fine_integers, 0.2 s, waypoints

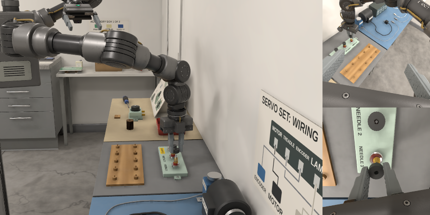R 574 -456 890, 0 0 -100, 100 -4 0, 25. L 321 -107 1310, 16 -80 -58, -98 -20 0, 110. Camera 112 -1526 1389, 34 90 -28, 94 -35 1
57363,-45587,89023,22634,21751,-45,2528,32051,-10680,131041,18323,-15000,9444,11000

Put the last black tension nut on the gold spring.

57375,-45604,88497,22631,21741,-29,2082,32034,-10699,131044,18320,-15002,9447,11000
